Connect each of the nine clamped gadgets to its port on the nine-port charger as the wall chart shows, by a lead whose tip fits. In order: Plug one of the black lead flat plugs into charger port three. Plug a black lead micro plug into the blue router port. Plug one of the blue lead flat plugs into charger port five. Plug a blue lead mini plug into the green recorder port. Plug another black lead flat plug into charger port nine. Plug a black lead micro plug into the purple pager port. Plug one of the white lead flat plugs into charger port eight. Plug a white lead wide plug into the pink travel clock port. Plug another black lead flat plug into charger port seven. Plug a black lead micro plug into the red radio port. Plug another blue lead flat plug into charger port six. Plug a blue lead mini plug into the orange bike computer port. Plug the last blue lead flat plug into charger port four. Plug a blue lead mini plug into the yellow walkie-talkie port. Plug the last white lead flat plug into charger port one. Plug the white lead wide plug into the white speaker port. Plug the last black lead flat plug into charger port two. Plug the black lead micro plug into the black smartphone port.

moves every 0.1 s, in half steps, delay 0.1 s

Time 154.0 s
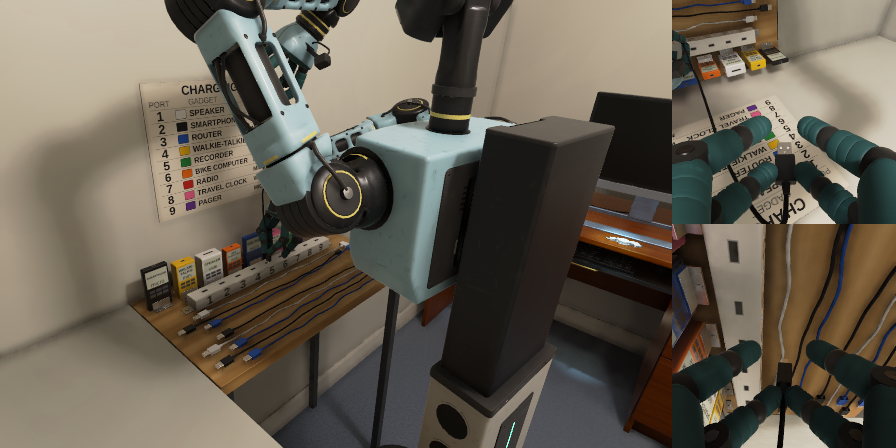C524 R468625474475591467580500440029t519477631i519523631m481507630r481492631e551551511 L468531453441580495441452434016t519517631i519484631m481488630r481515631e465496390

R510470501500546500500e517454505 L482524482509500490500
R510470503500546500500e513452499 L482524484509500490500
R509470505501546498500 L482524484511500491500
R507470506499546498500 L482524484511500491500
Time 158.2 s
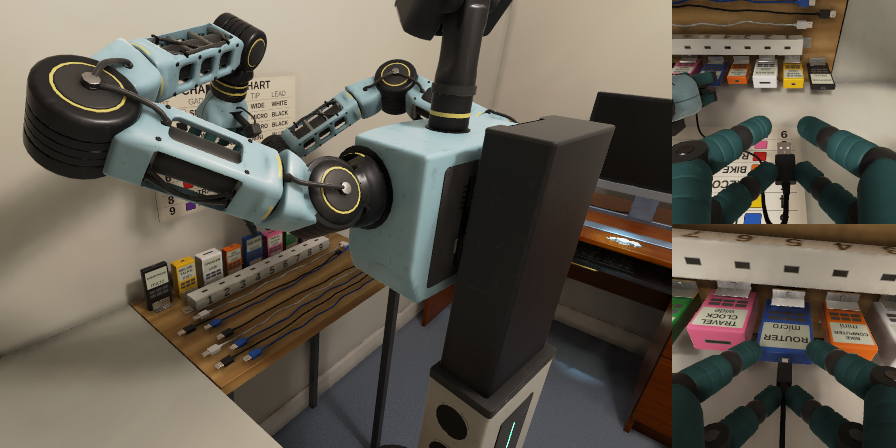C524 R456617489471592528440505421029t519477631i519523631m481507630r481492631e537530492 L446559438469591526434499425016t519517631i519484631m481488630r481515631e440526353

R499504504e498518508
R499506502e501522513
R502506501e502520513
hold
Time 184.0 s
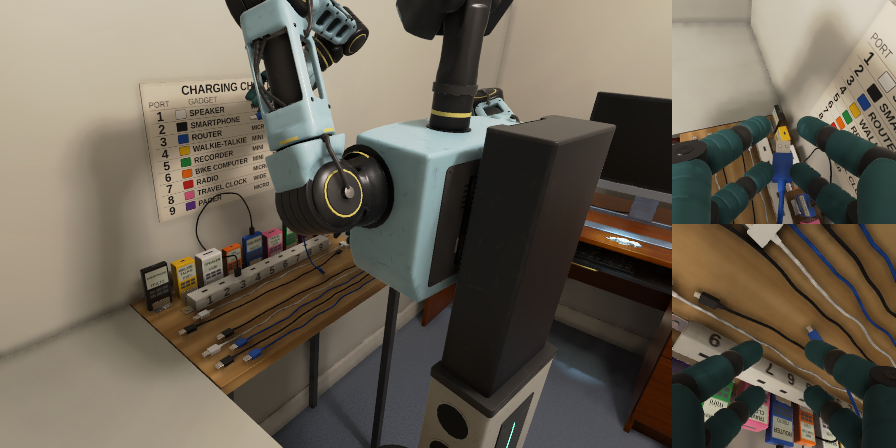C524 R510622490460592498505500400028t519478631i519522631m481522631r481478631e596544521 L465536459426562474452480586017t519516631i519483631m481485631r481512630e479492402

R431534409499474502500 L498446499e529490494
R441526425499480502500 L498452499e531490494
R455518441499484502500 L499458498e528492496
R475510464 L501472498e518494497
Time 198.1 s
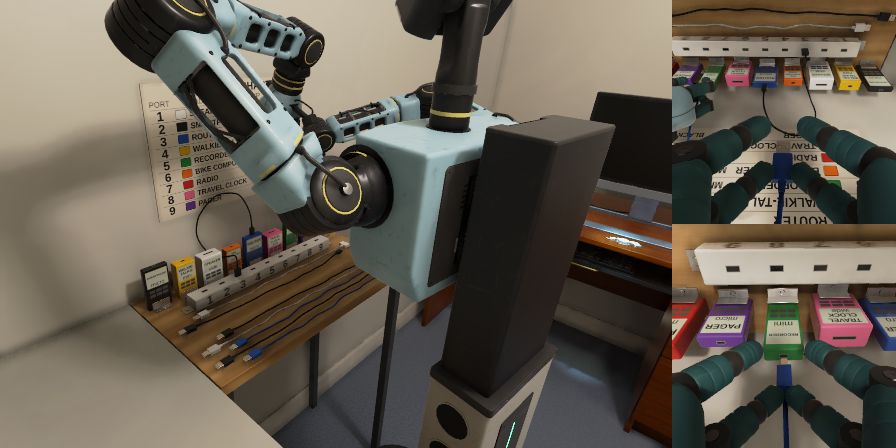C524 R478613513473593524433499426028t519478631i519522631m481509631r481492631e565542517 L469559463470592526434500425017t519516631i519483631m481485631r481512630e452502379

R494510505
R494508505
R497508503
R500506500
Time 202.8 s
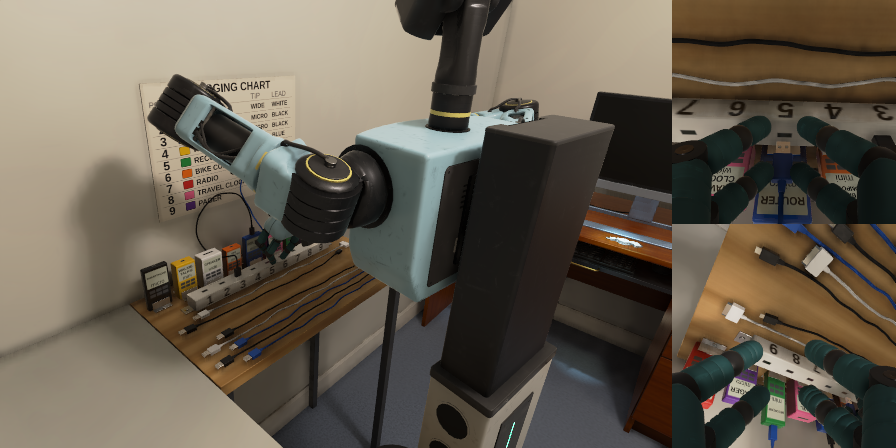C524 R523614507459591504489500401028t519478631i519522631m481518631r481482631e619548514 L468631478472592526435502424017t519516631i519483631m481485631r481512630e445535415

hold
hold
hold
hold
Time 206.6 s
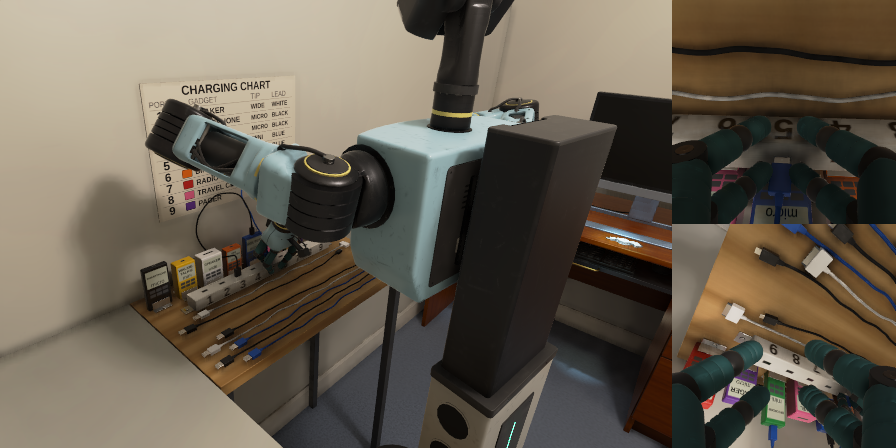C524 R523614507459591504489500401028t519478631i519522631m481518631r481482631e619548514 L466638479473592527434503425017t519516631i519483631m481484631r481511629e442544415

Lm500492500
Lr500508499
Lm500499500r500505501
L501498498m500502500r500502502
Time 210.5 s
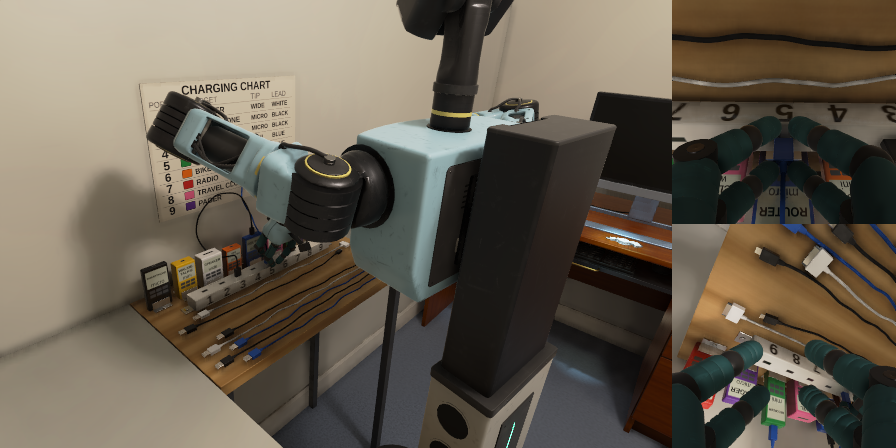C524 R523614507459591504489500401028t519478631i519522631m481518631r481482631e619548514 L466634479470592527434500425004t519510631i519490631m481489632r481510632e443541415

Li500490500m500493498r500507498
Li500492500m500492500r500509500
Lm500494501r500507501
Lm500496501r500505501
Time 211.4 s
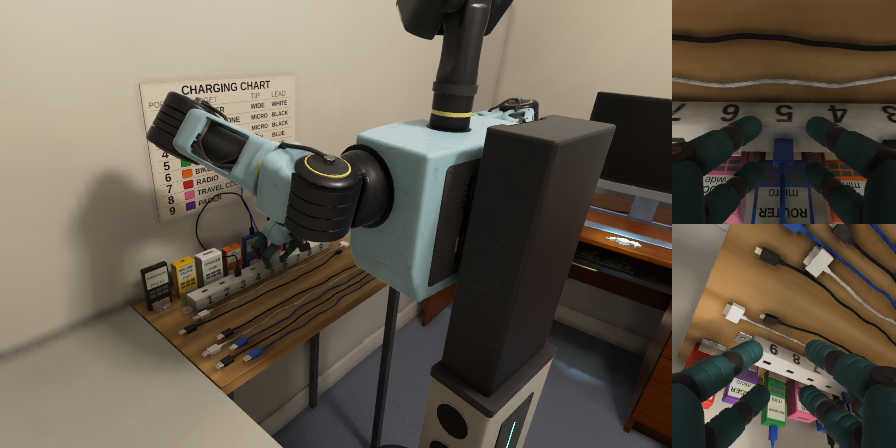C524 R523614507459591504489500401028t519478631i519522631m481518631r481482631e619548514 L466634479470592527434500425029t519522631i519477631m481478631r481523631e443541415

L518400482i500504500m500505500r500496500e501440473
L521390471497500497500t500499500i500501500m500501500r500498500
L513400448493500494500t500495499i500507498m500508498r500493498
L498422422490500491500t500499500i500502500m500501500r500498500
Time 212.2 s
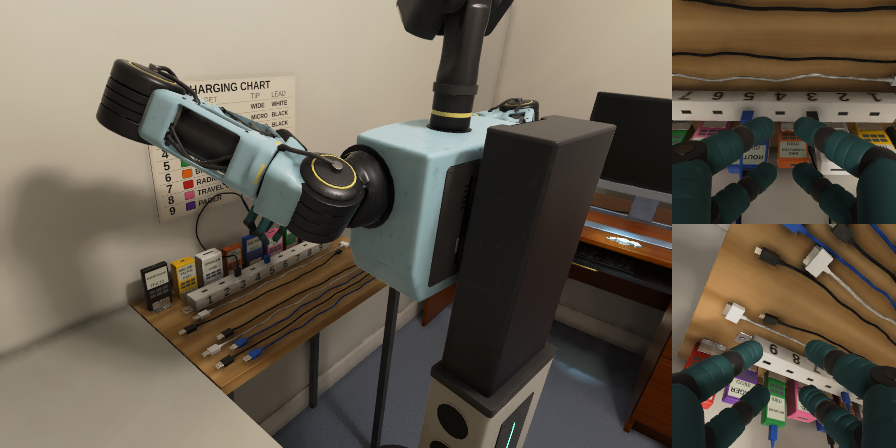C524 R523614507459591504489500401028t519478631i519522631m481518631r481482631e619548514 L465610460478595521433501425013t519515630i519485630m481486630r481515630e436528393

L437516388487498488500t500501500e478558358
L437520388487500488500e490580354
L439528389487500488500e506588358
L438534390487500488500e522584367
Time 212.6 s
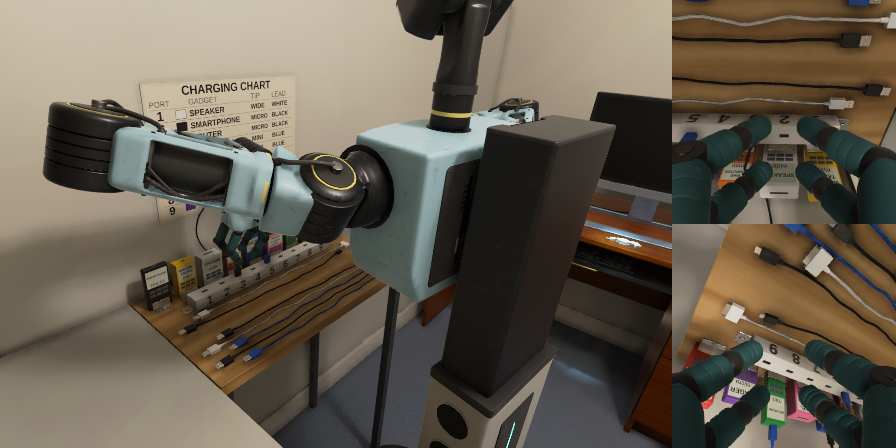C524 R522614507459591504489500401028t519478631i519522631m481518631r481482631e619548514 L454613441485598515434501425016t519516631i519484631m481484631r481516631e432537368

L439548395487500488500e534572383
L438560403487500488500e536558404
L444578419487500488500e530542438
L449590439486500490500e514526473
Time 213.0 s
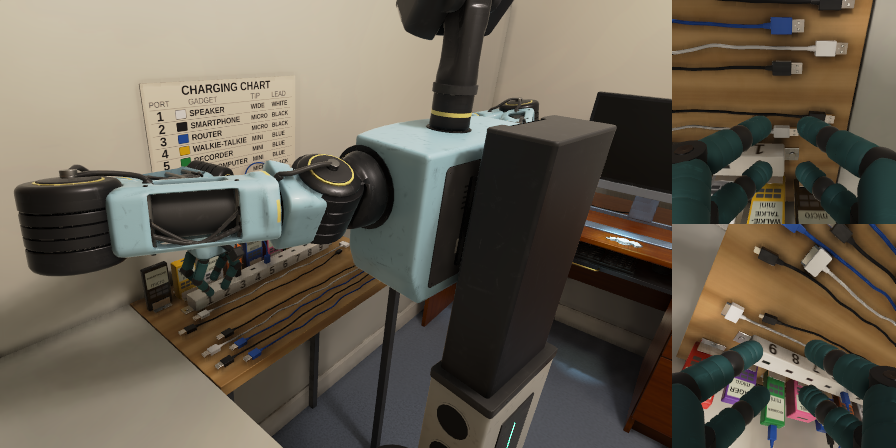C524 R522614507459591504489500401028t519478631i519522631m481518631r481482631e619548514 L443621423493599508433502425016t519516631i519484631m481484631r481517631e437551346

Re498502501 L458588467488498490500e496516507
L465572490492498493500e485506529
L479544502495500496500e487502530
Le493500517
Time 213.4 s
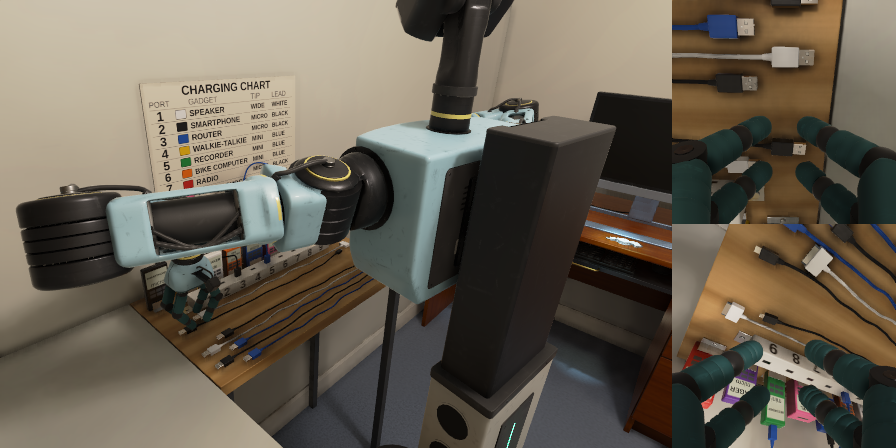C524 R522614507459591504489500401028t519478631i519522631m481518631r481482631e619549514 L435636418499600502434501425016t519516631i519484631m481484631r481517631e438554344

hold
hold
hold
hold
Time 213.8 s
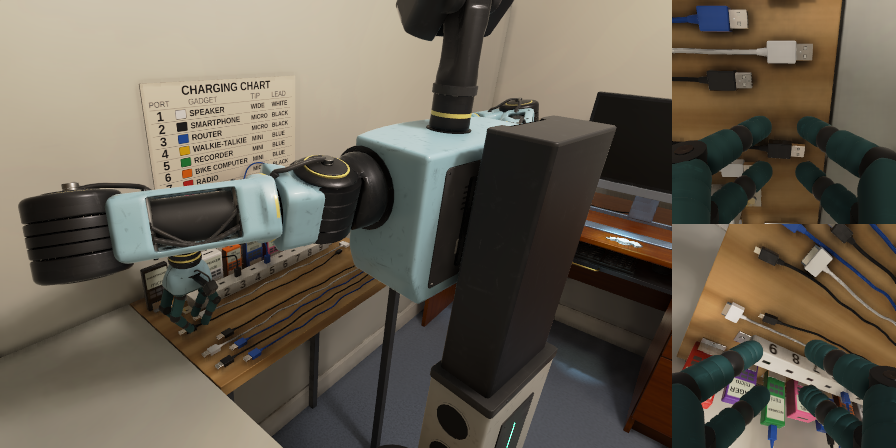C524 R522614507459591504489500401028t519478631i519522631m481518631r481482631e619548514 L435637418499600501434500425016t519516631i519484631m481484631r481517631e437554346

hold
L502500501
hold
hold
R502500501
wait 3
L492514512500512500500
L483530524500522500500
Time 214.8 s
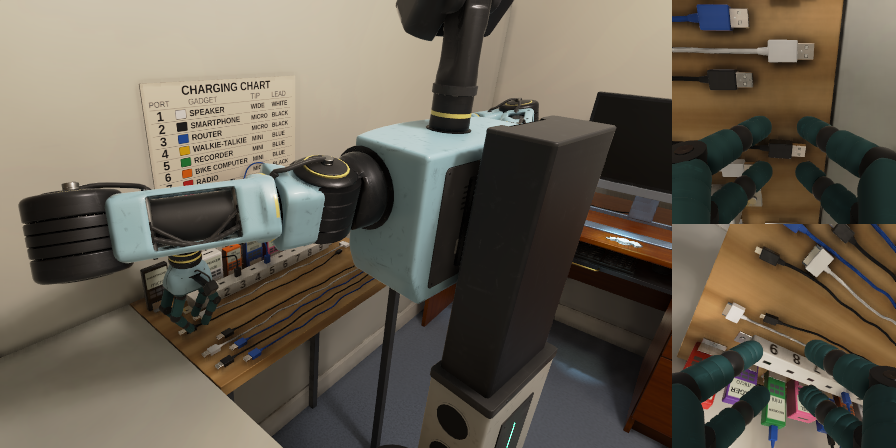C524 R522614507459591504489500401028t519478631i519522631m481518631r481482631e619549514 L435637418499600501434500425016t519516631i519484631m481484631r481517631e437554346

L483542524500522500500
L492542512
L506528495
R503498497 L517512486502498501500
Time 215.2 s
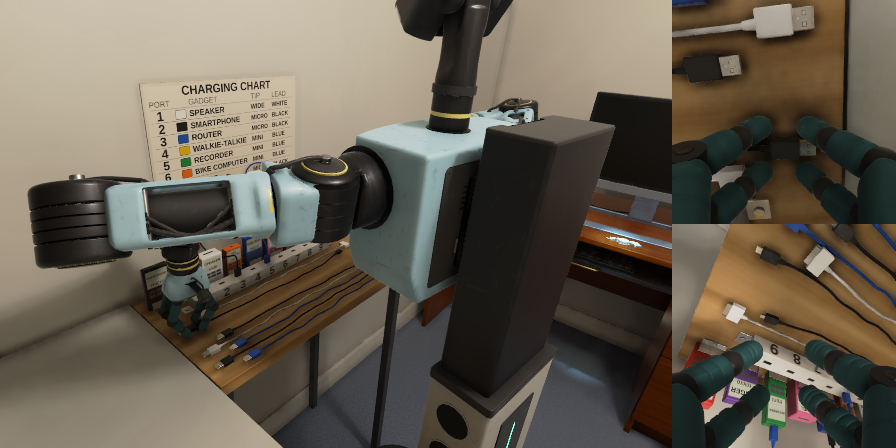C524 R522615507459591504489500401028t519478631i519522631m481518631r481482631e619549514 L432644422500600501426500433016t519516631i519484631m481484631r481517631e434555353

L525502478500496500500
L530502475500494500500
L533502474500494500500
L533500474500494500500
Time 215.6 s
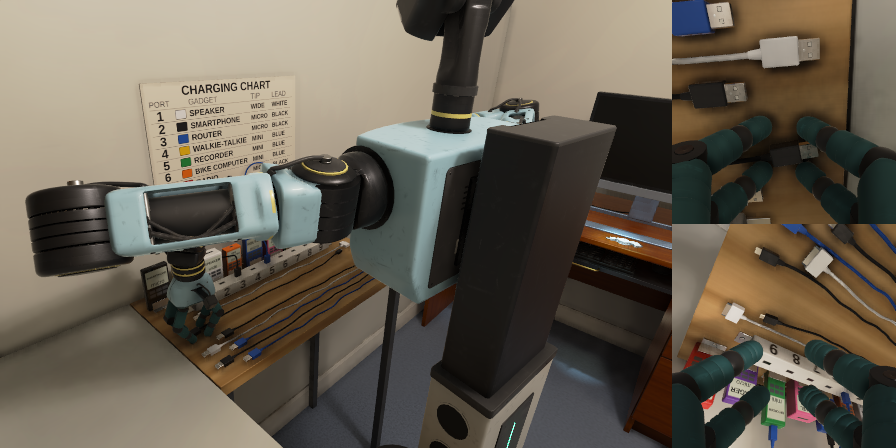C524 R523614507459591504489500401028t519478631i519522631m481518631r481482631e619549514 L436645419499600501427500431016t519516631i519484631m481484631r481517631e435555350

L525494480t500501501
L512486489498500499500
L503472497490508499500
L501462498482518499500
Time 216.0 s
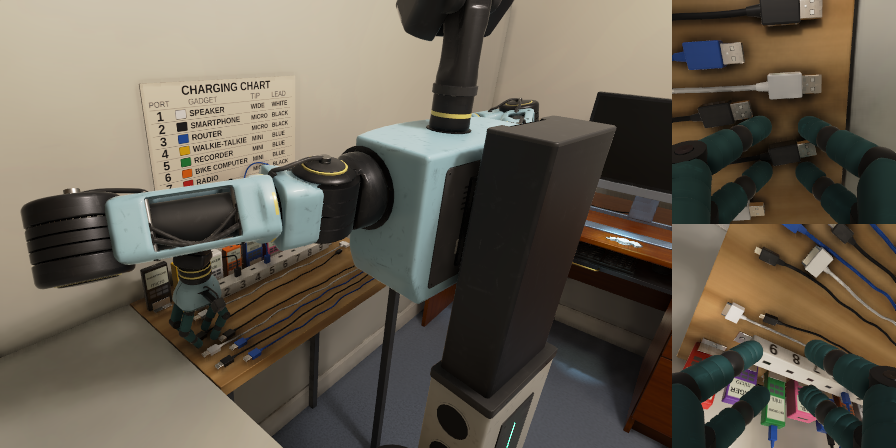C524 R522614507459591504489500401028t519478631i519522631m481518631r481482631e619549514 L439643416499600501428500430017t519517632i519484631m481484631r481517631e437556346

Re498500501 L501462498474526497500e483494537
L499468498468530497500
L499474498466532496500
L499476498466534496500
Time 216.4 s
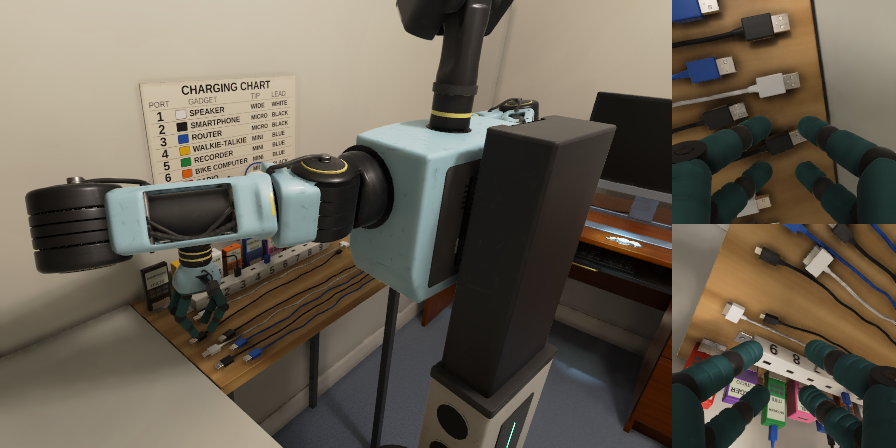C524 R522614507459591504489500401028t519478631i519522631m481518631r481482631e619549514 L439637415500599485419491443017t519517632i519484631m481484631r481517631e434555351

L499476498466534496500
L499476498464534496500
L499478498463534498500
L499478498463532498500
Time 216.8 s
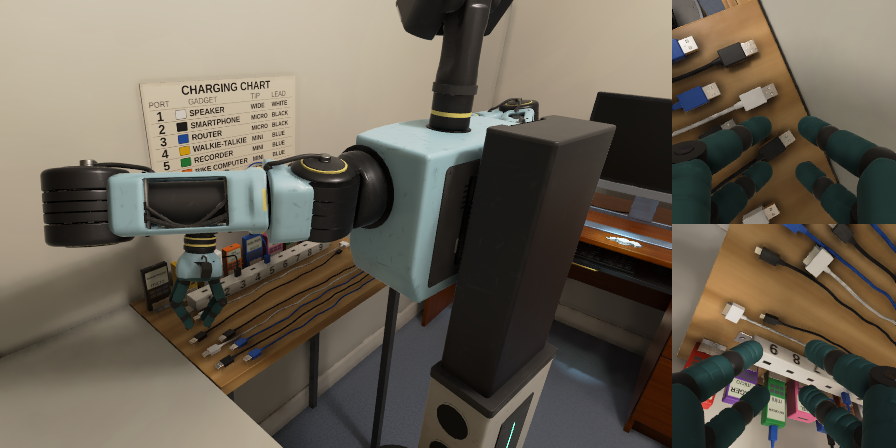C524 R522614507459591504489500401028t519478631i519522631m481518631r481482631e619549514 L439633414496593462408482466017t519517632i519484631m481484631r481517631e431553365

L497480495465532498500
L498482493466534496500
L500490494466534496500e498494564
L501498496466534496500e500492571
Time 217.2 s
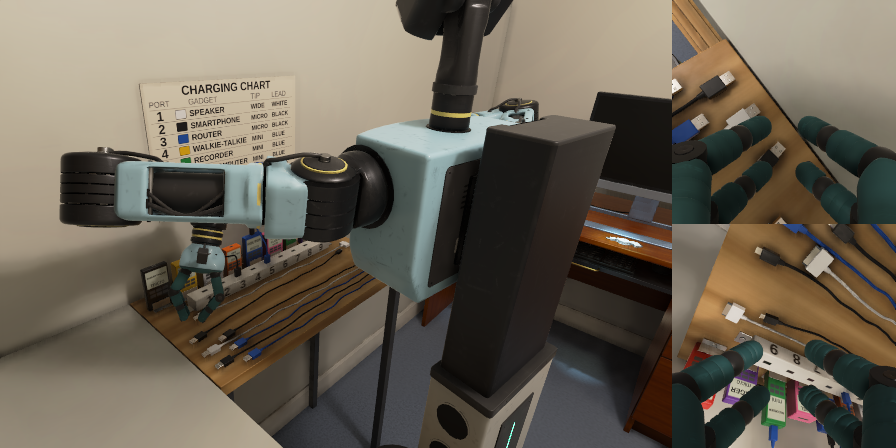C524 R522614507459591504489500401028t519478631i519522631m481518631r481482631e619549514 L438630413488583445403480490017t519517632i519484631m481484631r481517631e430552375

L504506501466534496500
L505512506466534496500
L506516508466534496500
L505516510465532498500
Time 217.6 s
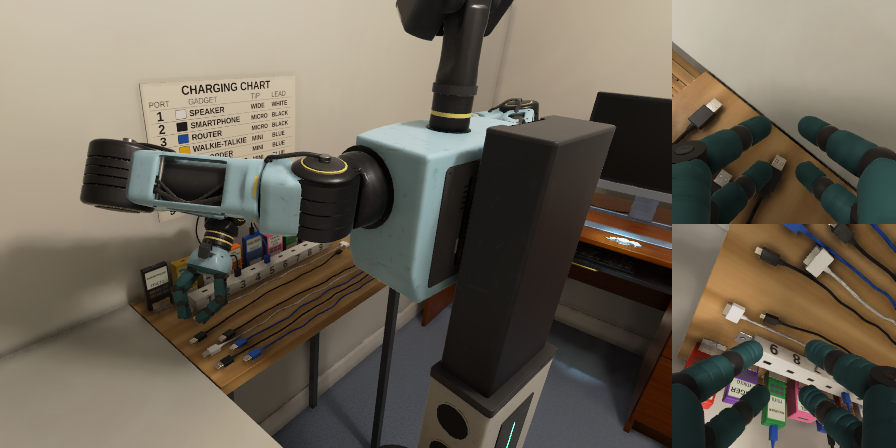C524 R523614507459591504489500401028t519478631i519522631m481518631r481482631e619549514 L438631414479572434402482511017t519517632i519484631m481484631r481517631e430552385

L505516510465532498500
L505516510466534496500
L505516510468534497500
L507516510468534497500
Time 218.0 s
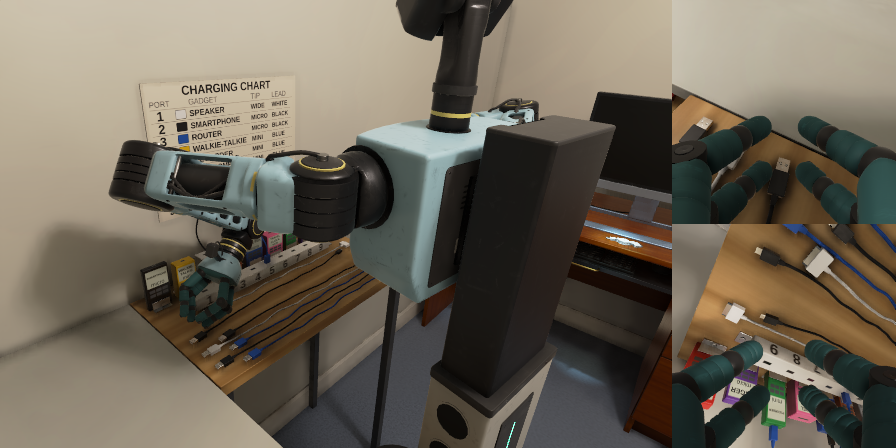C524 R523614507459591504489500401028t519478631i519522631m481518631r481482631e619549514 L438634416464555425407490536017t519517632i519484631m481484631r481517631e434557401

L507516510468534497500
L507516510468532497500
L505512506478522498500
hold
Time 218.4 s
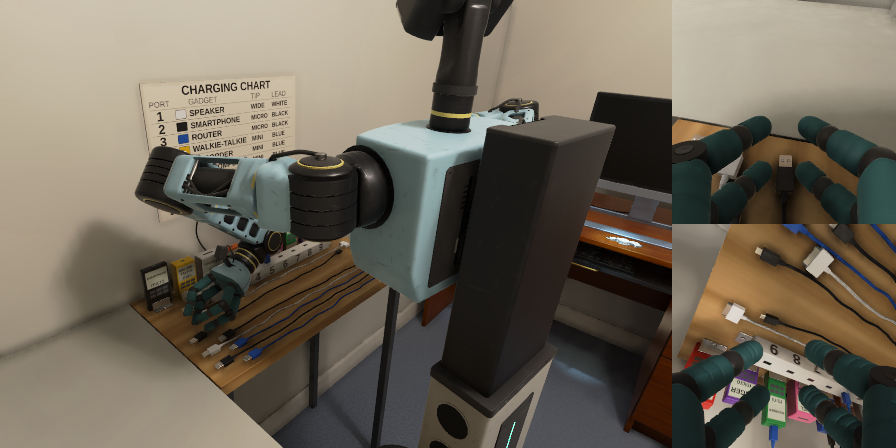C524 R523614507459591504489500401028t519478631i519522631m481518631r481482631e619549514 L439636418452543423415499552017t519517632i519484631m481484631r481517631e438561408

L501500498498504499500
hold
hold
hold
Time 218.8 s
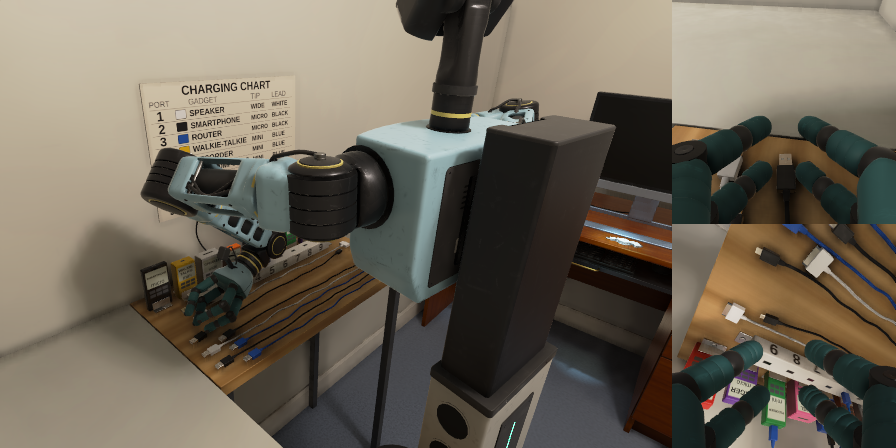C524 R523614507459591504489500401028t519478631i519522631m481518631r481482631e619549514 L439636418450541424417500555017t519517632i519484631m481484631r481517631e439563410

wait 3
L499500496
hold
hold
L501500498
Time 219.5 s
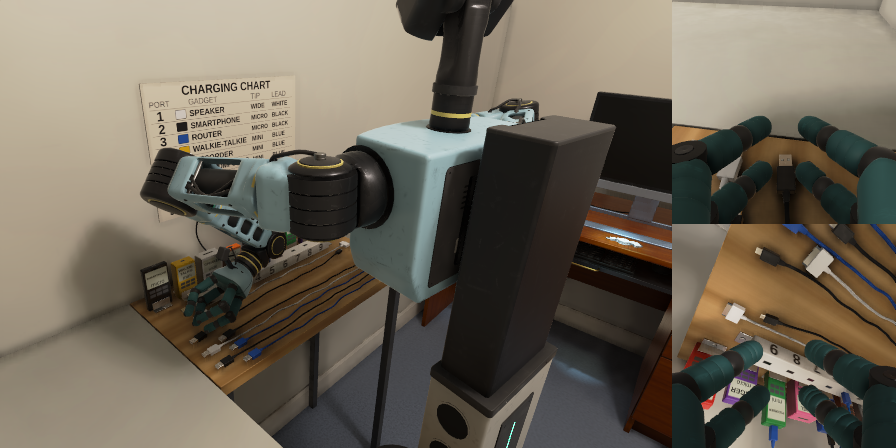C524 R523614507459591504489500401028t519478631i519522631m481518631r481482631e619549514 L439636418450541424416500555017t519517632i519484631m481484631r481517631e439562410

hold
L500506500500498500500
L498520499500496500500
L498530501500494500500e511516513
L498532499
L500524500
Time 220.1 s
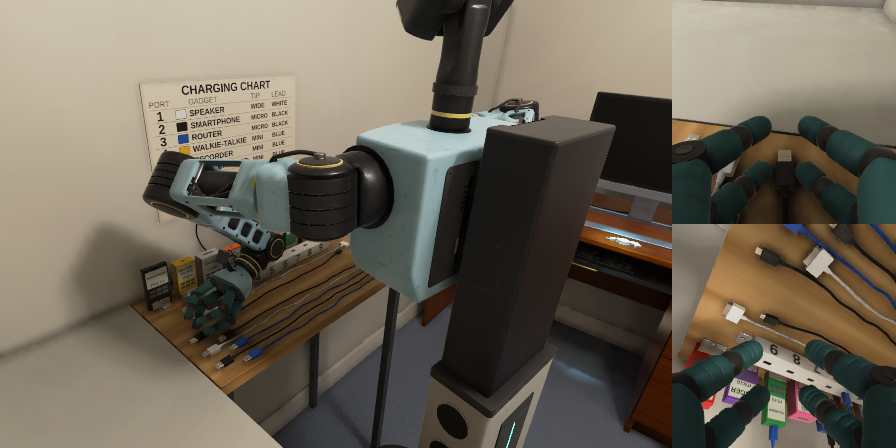C524 R523614507459591504489500401028t519478631i519522631m481518631r481482631e619549514 L439639418452540422415500553017t519517632i519484631m481484631r481517631e440564411

hold
L501504498
hold
hold
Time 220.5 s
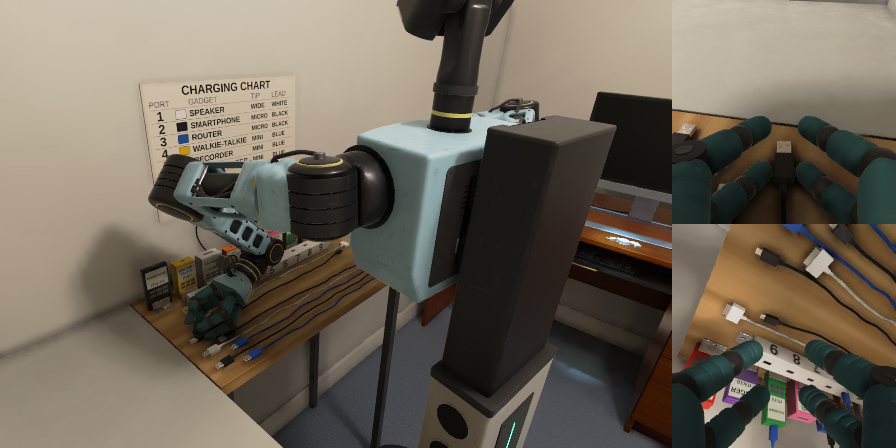C524 R523614507459591504489500401028t519478631i519522631m481518631r481482631e619549514 L439642418452540422415500552017t519517632i519484631m481484631r481517631e441566412

Lm500508500r500492500
Lm500516493r500484493
Lm500516493r500484493
Lm499514493r499488494
Lm499513494r499490495
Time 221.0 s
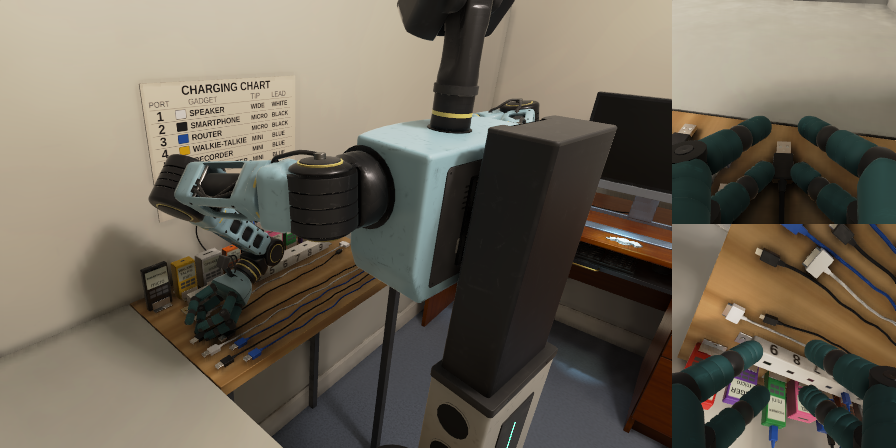C524 R523614507459591504489500401028t519478631i519522631m481518631r481482631e619549514 L439642418452540422415501553017t519517632i519484631m481486631r481513630e441566412

Lm499513495
L501504498m498513495
Lm498512495
Lm498512495
Lm498511495r500490496
Lm498511496
Lm498511496
Lm497510496
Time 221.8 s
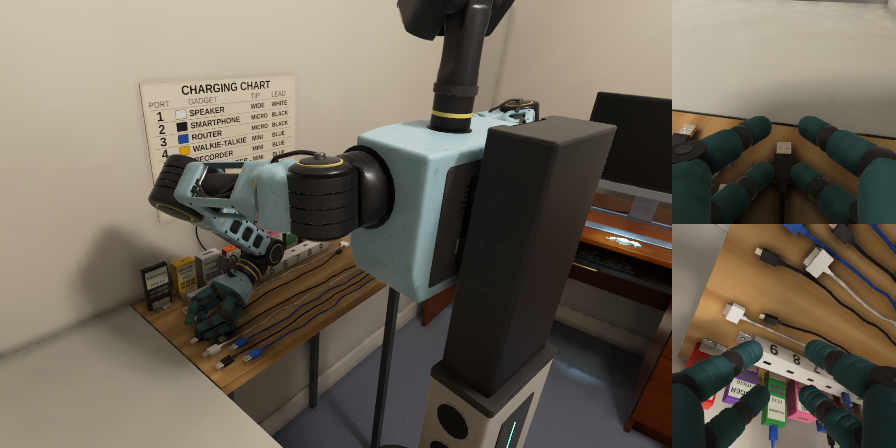C524 R523614507459591504489500401028t519478631i519522631m481518631r481482631e619549514 L439642418452540422415501553017t519517632i519484631m481486630r481513630e441566412

Rm500504500r500496500 L500498500m497510496
L506470508m497510496
Rm500503500 L512436516502502501500m497510496
L523404529506508500500m496511496r500489496e496432507
Re496498501 L531388538509514498500m496511496e505408518
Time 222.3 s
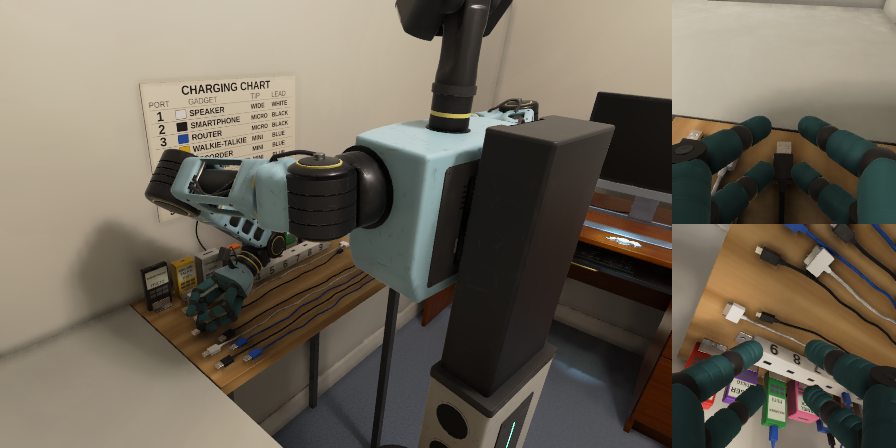C524 R522614507459591504489500401028t519478631i519522631m481522631r481478631e619549514 L440633421451542423416500554017t519517632i519484631m481486630r481513630e440560412

L538384548511518499500m496511496e517398528
L540384555511518499500m496511496e528396531
L545388561511518499500m496511496e537404531
L546390565511518499500e544408529
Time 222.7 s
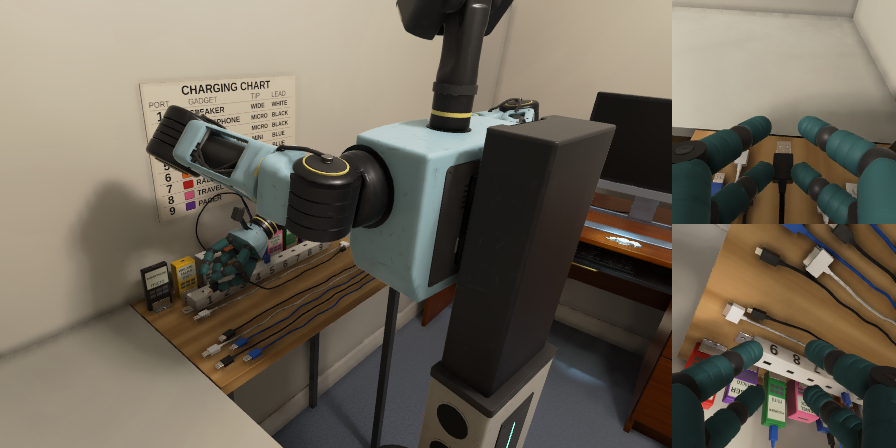C524 R523614507459591504489500401028t519478631i519522631m481522631r481478631e619548514 L446616429444547432422497562017t519517632i519484631m481486630r481513630e442547415

L546392565511518499500e551404525
L544390563511518499500e567392521
L540388557511518497500e576382510
L533382551511518497500e585378495
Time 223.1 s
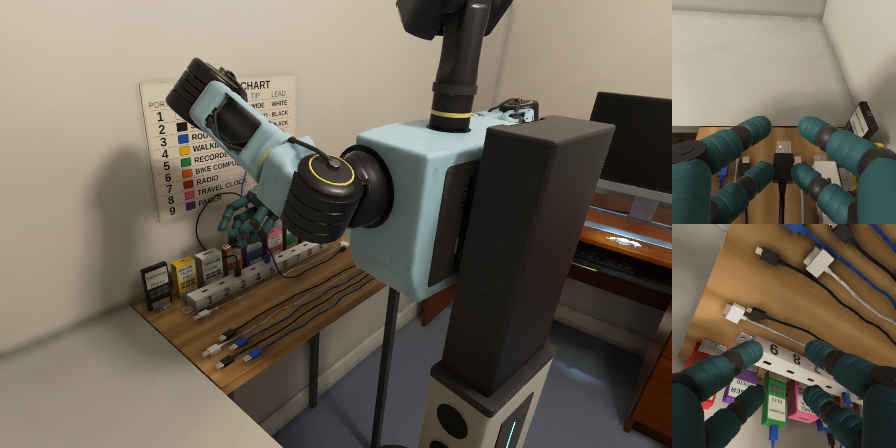C524 R523614507459591504489500401028t519478631i519522631m481522631r481478631e619549514 L454597441437552442429493570017t519517632i519484631m481486630r481513630e450529419

L527378545513518498500e588380477
L522376538513518499500e577396464
L518374532513518499500e568412453
L513372527513518499500e555428445
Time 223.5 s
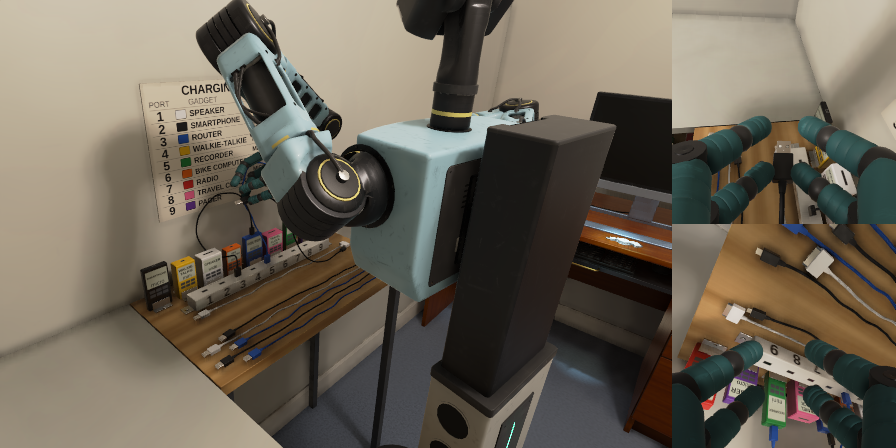C524 R523615507459591504489500401028t519478631i519522631m481522631r481478631e619548514 L459576449432557453437489577017t519517632i519484631m481486630r481513630e465508416

L508370521513520499500e539442443
R496500493502498501500 L505370518511520499500e523456442
R475514464502490501500 L502376513511518499500e513468448
R453530432500482500500 L499386510511516499500e508476457
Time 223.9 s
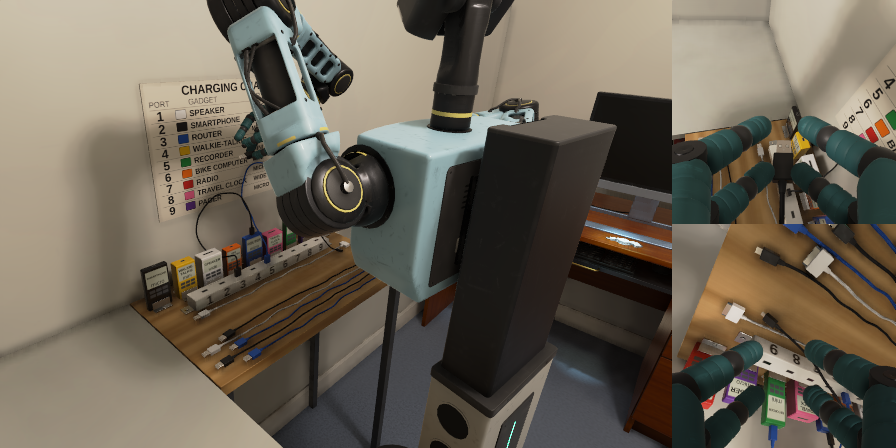C524 R522615506459591504491500400028t519478631i519522631m481522631r481478631e618548515 L461551455428561468448483584017t519517632i519484631m481486630r481513630e473496404

R434540410500476500500 L496398507e509482467
R428542402500474500500 L494410505504506501500e512486481
R426542402500474500500 L497420503e515490490
R427542400499474502500 L497428503e523490494
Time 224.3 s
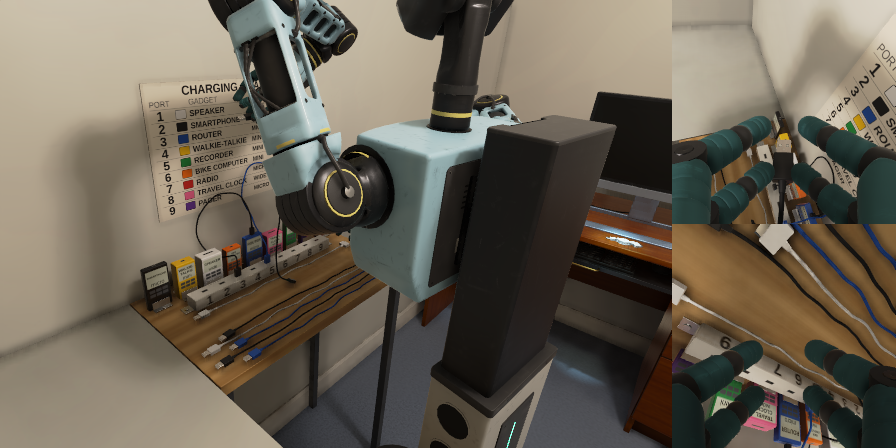C524 R511621492459591499503500400028t519478631i519522631m481522631r481478631e603547520 L460536456427563473452480585017t519517632i519484631m481485631r481513630e474493399

R428538404499474502500 L498436501e528488496
R431534409499476502500 L498444501e533488495
R441526425499480502500 L498450499500500500500e530488496
R454520443499484502500 L498458499e526492497
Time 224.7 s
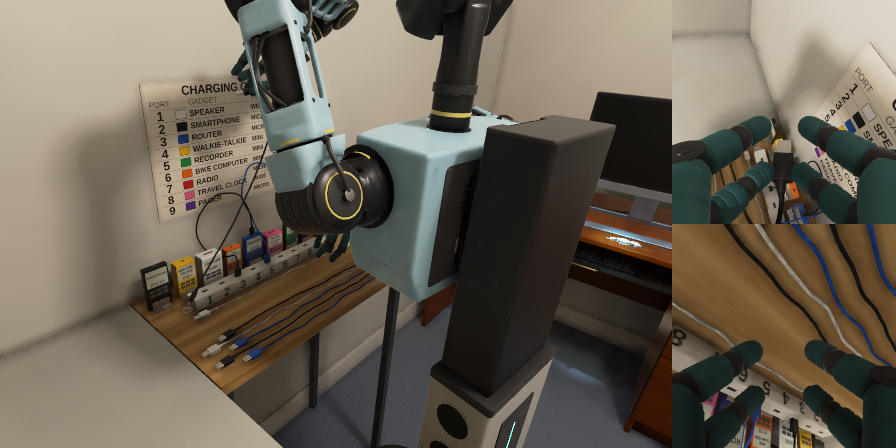C524 R499628476460591493518500402028t519478631i519522631m481522631r481478631e581550521 L460525457427563473452480585017t519517632i519484631m481485631r481513630e479491398

R473510465 L501470498e517496499
Le508498500
hold
L501500498
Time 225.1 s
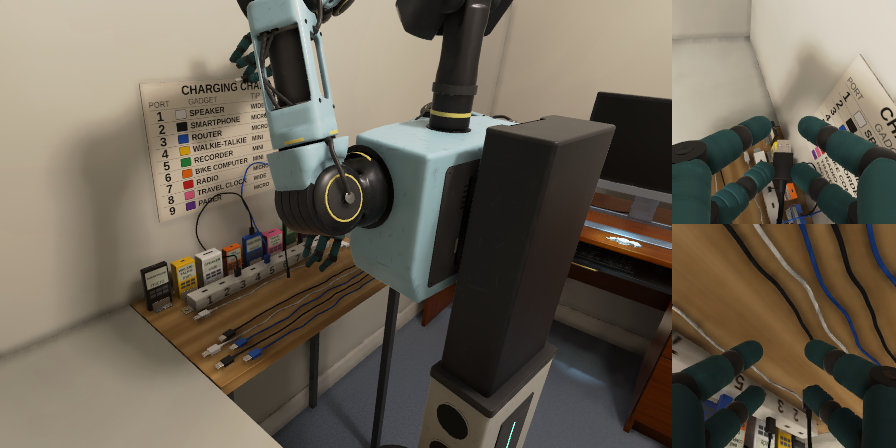C524 R494630471460591491524500403028t519478631i519522631m481522631r481478631e572552520 L460520457427563473452480585017t519517632i519484631m481485631r481513630e482490397

hold
hold
hold
hold
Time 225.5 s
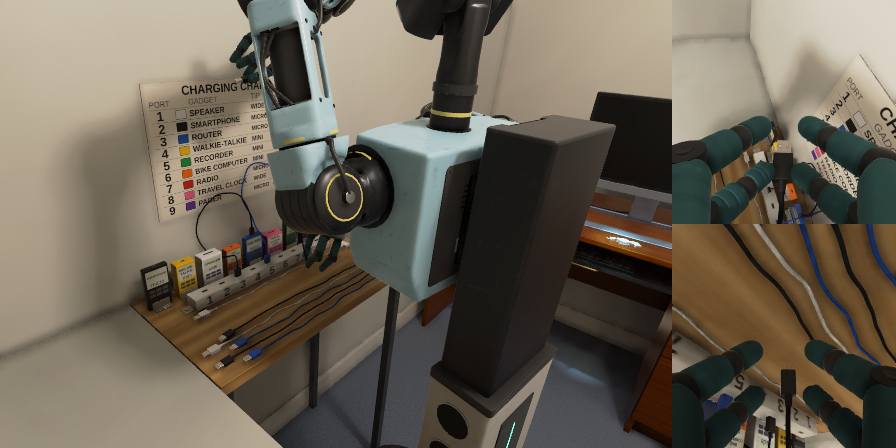C524 R494630471460591491523500403028t519478631i519522631m481522631r481478631e572552520 L459520457427562473452480585017t519517632i519484631m481485631r481513630e482490397

hold
hold
hold
hold
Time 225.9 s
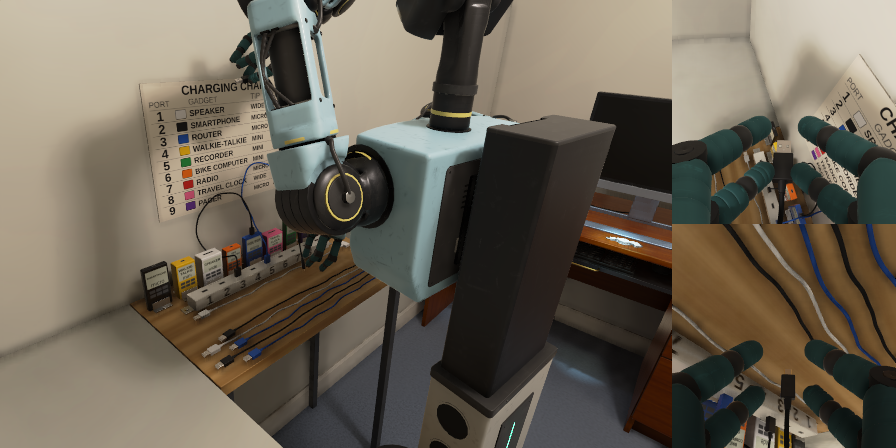C524 R494630471460591491523500403028t519478631i519522631m481522631r481478631e572552520 L459520457427562473452480585017t519517632i519484631m481485631r481513630e482490397

hold
hold
hold
hold
